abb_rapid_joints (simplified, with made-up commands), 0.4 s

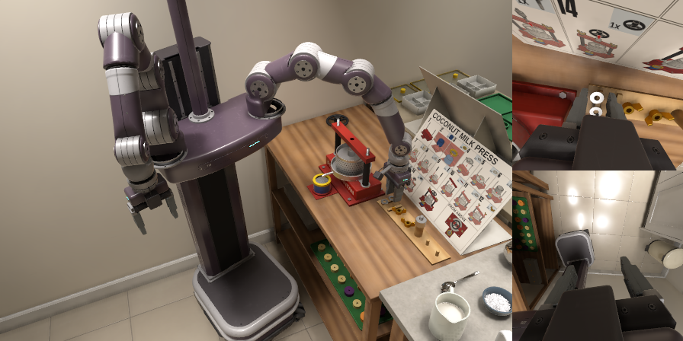R joints 31 -9 30 122 1 37 -31, 282 -319 1098, 1 0 -100, -1 -100 0, 78. L joints 39 63 31 60 0 25 35, 406 469 795, 0 0 -100, 96 -27 0, 35. Torso joints 802. Base. Camera 1081 -462 1831, -68 38 -63, 56 82 -11
T_ROB_R: MoveAbsJ [30.9,-8.9,30.1,121.9,0.6,36.5,-31.1], v10, fine, tool0;
T_ROB_R: g_MoveTo 78.4;
T_ROB_L: MoveAbsJ [39.0,63.4,31.1,60.2,0.2,25.5,35.0], v10, fine, tool0;
T_ROB_L: g_MoveTo 34.9;
Set_torso [801.5];
Set_base [0.0,0.0,0.0];

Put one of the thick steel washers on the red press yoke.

T_ROB_L: MoveAbsJ [39.0,64.7,31.0,59.3,0.3,24.9,35.0], v20, fine, tool0;
